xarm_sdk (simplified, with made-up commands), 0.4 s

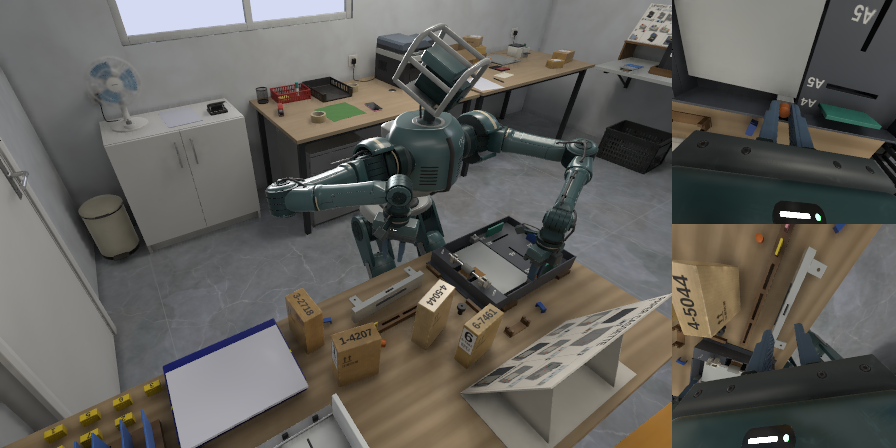R 293 -314 988, -1 0 -100, -76 -65 0, 30. L 460 117 838, 0 0 -100, -1 100 0, 15. Base. Camera 879 -807 1673, -70 38 -61, 49 87 -2
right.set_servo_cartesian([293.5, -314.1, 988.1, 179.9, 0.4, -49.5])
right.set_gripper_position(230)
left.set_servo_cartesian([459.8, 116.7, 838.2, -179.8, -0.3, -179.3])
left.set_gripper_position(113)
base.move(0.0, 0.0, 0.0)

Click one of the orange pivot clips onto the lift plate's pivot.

right.set_servo_cartesian([309.9, -330.8, 963.0, 182.7, -0.1, -72.7])
left.set_servo_cartesian([455.9, 122.4, 866.5, -179.9, 0.0, -178.8])
left.set_gripper_position(229)
base.move(-0.1, -0.1, 0.0)
